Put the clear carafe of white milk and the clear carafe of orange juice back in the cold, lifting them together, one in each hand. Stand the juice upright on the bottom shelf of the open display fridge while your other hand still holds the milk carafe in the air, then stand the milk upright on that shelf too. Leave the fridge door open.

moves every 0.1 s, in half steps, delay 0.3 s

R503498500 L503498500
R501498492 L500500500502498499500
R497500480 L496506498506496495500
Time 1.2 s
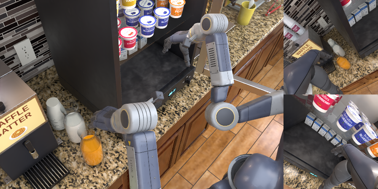C551 R542680451500600500427500568096t515488623i521606624m504606625r487607622l472604602e574678378 L486674358500600500573500432096t515512623i521394624m504394625r487393622l472396602e510668277

R492500463 L491512495511492491500
R491498446 L487514493513490490500
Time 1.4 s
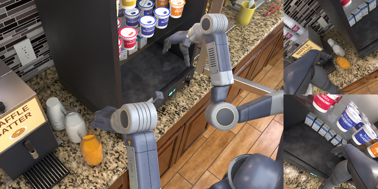C551 R542680450500600500427500568096t515488623i521606624m504606625r487607622l472604602e574678378 L486674358501600500573500432096t515512623i521394624m504394625r487393622l472396602e510668277

R486504437498500504500 L482518494516488488500
R479514438493502511500 L481522495519488488500
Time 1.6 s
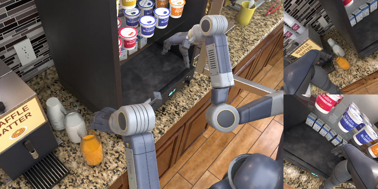C551 R540681447500600500427500568096t515488623i521606624m504606625r487607622l472604602e575679375 L485675358504600504575500434096t515512623i521394624m504394625r487393622l472396602e510671276

R472520438489504516500e520518451 L479524493520486487500
R468526436486504518500e524520449 L477526493522484486500
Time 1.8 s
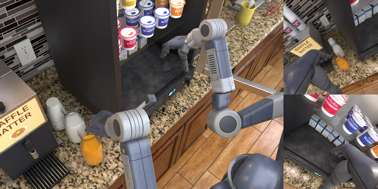C551 R539681440499600500427500568096t515488623i521606624m504606625r487607622l472604602e576681370 L483678357508599510578500438096t515512623i521394624m504394625r487393622l472396602e511675275

R464530434484504522500e528524451 L477528493523484484500
R461534434483506524500e532530453 L475530491525484486500
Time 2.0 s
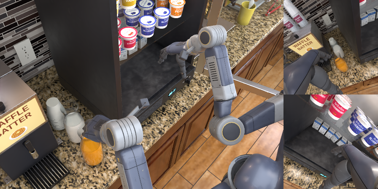C551 R535683433494600496428498569096t515488623i521606624m504606625r487607622l472604602e578683365 L480680357512598518581501442096t515512623i521394624m504394625r487393622l472396602e513680274

R462534431481508525500e536532452 L473532491525484486500
R460536429480510526500e542534452 L473534491527482486500
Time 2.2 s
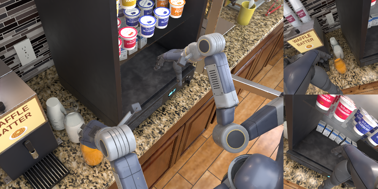C551 R530687426486598490429497571096t515488623i521606624m504606625r487607622l472604602e581686359 L478683357517595528585500447096t515512623i521394624m504394625r487393622l472396602e515685273

R460536429480510526500e546534454 L473534488527482486500
R462534428480510526500 L473536488529482488500
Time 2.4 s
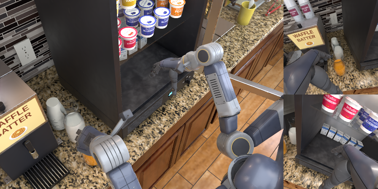C551 R525690418476596484432495573096t515488623i521606624m504606625r487607622l472604602e585689354 L474687356520591537588501452096t515512623i521394624m504394625r487393622l472396602e518691272

R465532429480512526500 L471536489529482488500
R463532430480512526500 L473536491528482491500
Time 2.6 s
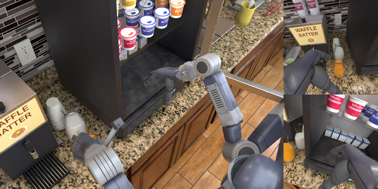C551 R520694410466592478435494576096t515488623i521606624m504606625r487607622l472604602e590693349 L471691355522585548591500458096t515512623i521394624m504394625r487393622l472396602e521698272

R463532433480512526500 L474536490528480491500
R462530435480512526500e549528475 L474536490529480492500e541552511
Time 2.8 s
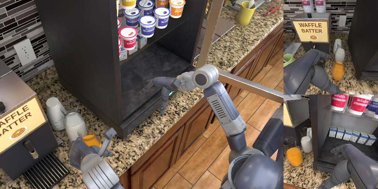C551 R515698402457586473439494579096t515488623i521606624m504606625r487607622l472604602e596697345 L468695354522578559593500464096t515512623i521394624m504394625r487393622l472396602e525705273

R461528439481512525500e544522478 L475536491529482492500
R459528444482514526500e539522485 L475536491529482492500
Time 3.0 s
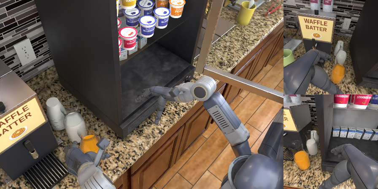C551 R511701394447579469443495582096t515488623i521606624m504606625r487607622l472604602e602702342 L464698353520570568596500471096t515512623i521394624m504394625r487393622l472396602e530711274

R458528452484514525500 L475536491529482495500
R457526458484512525500 L477534493530482497500
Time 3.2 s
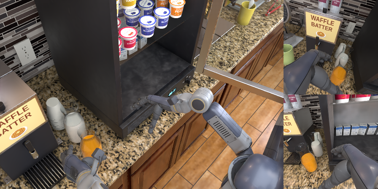C551 R506704387439571466447496585096t515488623i521606624m504606625r487607622l472604602e607704339 L461702353517561577598500478096t515512623i521394624m504394625r487393622l472396602e534716275

R456522466484512525500 L478532494529484498500
R455522474486514524500 L481530495526484498500
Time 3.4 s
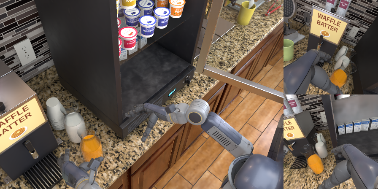C551 R500707382431563465452496588096t515488623i521606624m504606625r487607622l472604602e611706338 L458706352513552585599500485096t515512623i521394624m504394625r487393622l472396602e539722278

R456520483487514523500 L482528494526484498500
R458518492488512524500 L485526494524484499500
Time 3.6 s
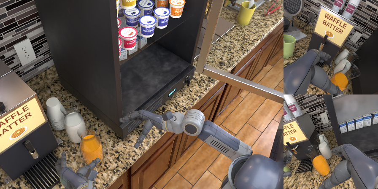C551 R495709378424554465457497590096t515488623i521606624m504606625r487607622l472604602e612708338 L455709352508542590600501491096t515512623i521394624m504394625r487393622l472396602e543726282

R461514502489510521500 L485524494523486500500
R465512510492508519500e473474501 L488520497521488501500
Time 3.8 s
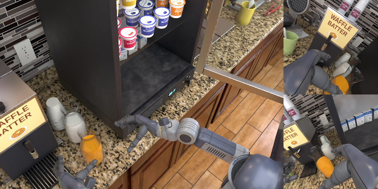C551 R489711376418546466462498592096t515488623i521606624m504606625r487607622l472604602e612707337 L452712351503533594600500497096t515512623i521394624m504394625r487393622l472396602e546730285

R469510516494508515500e472468499 L490518497516490501500
R477508516494506512500e473470501 L494512499513492500500
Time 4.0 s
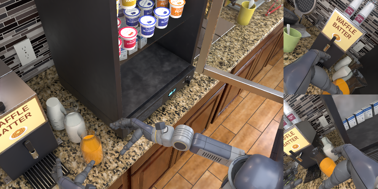C551 R484713375413538468465499594096t515488623i521606624m504606625r487607622l472604602e610706338 L450715350498524597600500502096t515512623i521394624m504394625r487393622l472396602e549732288

R489504511496504508500e480478500 L499506498508494501500
R499500506498502504500e492488499
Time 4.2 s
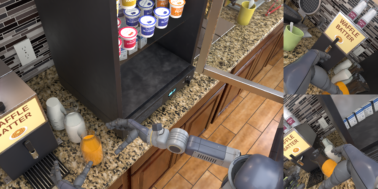C551 R480714377410532470468499595096t515488623i521606624m504606625r487607622l472604602e607703338 L448717350494518598600500506096t515512623i521394624m504394625r487393622l472396602e551734291

R504498502
hold
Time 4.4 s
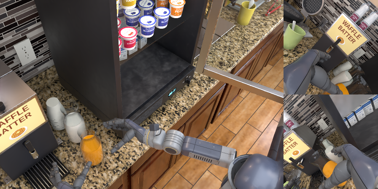C551 R478715378409528470469500595096t515488623i521606624m504606625r487607622l472604602e605701338 L448718350492514599600500509096t515512623i521394624m504394625r487393622l472396602e553735292

hold
hold
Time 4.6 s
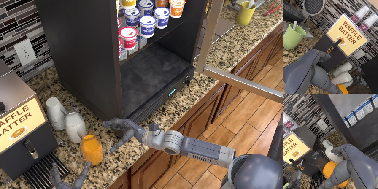C551 R478715378408528471469500595096t515488623i521606624m504606625r487607622l472604602e605701338 L448718350491514599600500509096t515512623i521394624m504394625r487393622l472396602e553735292

R504498502
R507496502 L506496501
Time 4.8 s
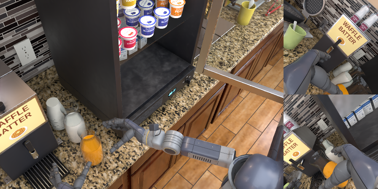C551 R478715378408528471469500595096t515488623i521606624m504606625r487607622l472604602e605700338 L448718350491514599600500509096t515512623i521394624m504394625r487393622l472396602e553735292

hold
hold
